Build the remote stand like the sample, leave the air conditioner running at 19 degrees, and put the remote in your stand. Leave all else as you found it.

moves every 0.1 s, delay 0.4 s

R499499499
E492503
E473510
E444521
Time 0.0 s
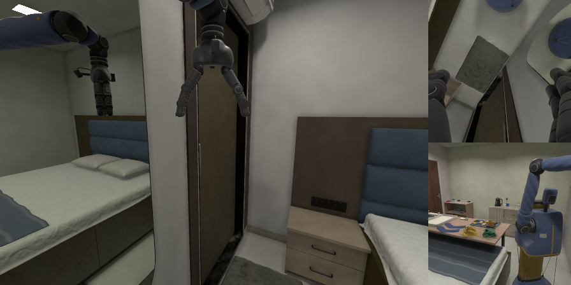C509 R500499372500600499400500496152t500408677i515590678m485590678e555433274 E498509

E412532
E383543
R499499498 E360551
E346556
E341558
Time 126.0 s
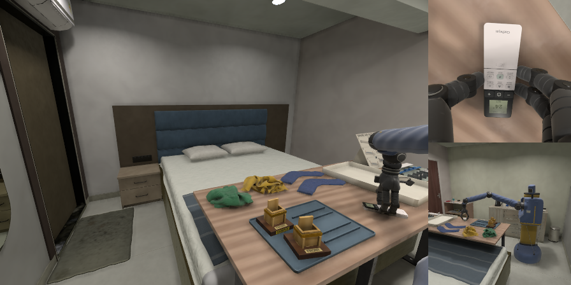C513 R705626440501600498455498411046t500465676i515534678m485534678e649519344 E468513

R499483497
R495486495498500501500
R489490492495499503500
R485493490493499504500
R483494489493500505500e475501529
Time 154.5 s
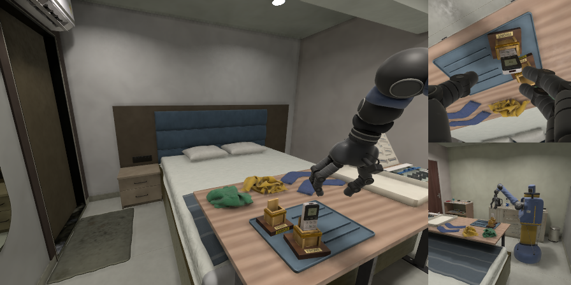C513 R594567374495595531401492508068t500454677i515545678m485544678e663487258 E468513

hold
hold
hold
hold
hold
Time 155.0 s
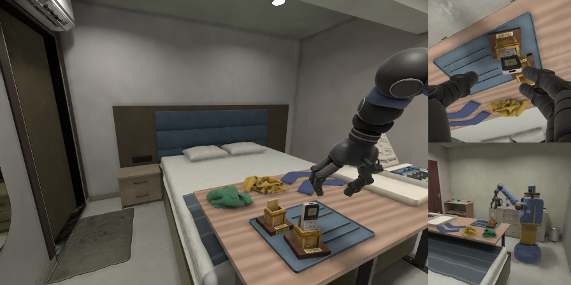C513 R594567374495595531401492508068t500454677i515545678m485544678e663487258 E468513

hold
hold
hold
hold
hold
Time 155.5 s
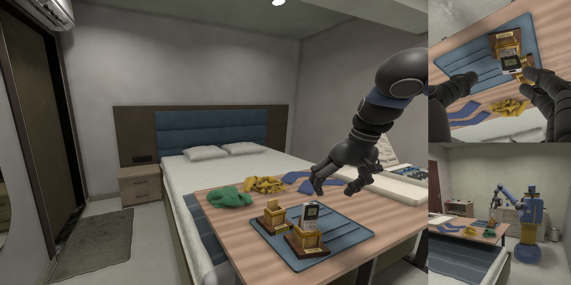C513 R594567374495595531401492508068t500454677i515545678m485544678e663487258 E468513

hold
hold
hold
hold
hold
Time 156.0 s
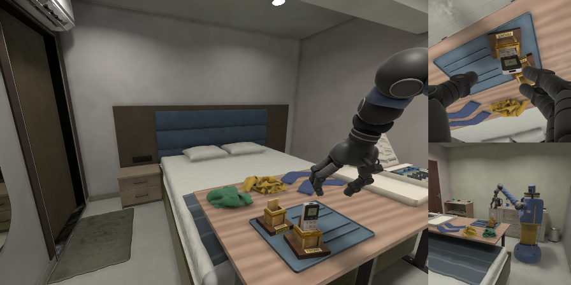C513 R594567374495595531401492508068t500454677i515545678m485544678e663487258 E468513

done
